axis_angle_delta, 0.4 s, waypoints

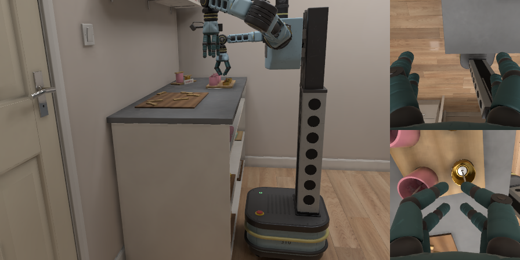R 410 -512 923, 0 0 -100, -98 20 0, 16, tips 18 -16 131, 19 16 131, -19 16 131, -19 -16 131. L 349 290 1095, 0 0 -100, 0 -100 0, 112, tips 19 66 131, 19 -66 131, -19 -66 131, -19 66 131. Base. Camera 108 1744 1171, 21 -94 -27, -98 -21 -4

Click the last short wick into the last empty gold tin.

right position: -0.1 0.0 -0.7; rotation: -0.74 0.67 0.00 0.1; gripper: 1.6; thumb: 0.0 -0.1 0.0; index: 0.0 0.1 0.0; middle: 0.0 0.0 0.0; ring: 0.0 0.0 0.0
left position: 0.0 0.0 0.0
base: 0.0 0.0 0.0
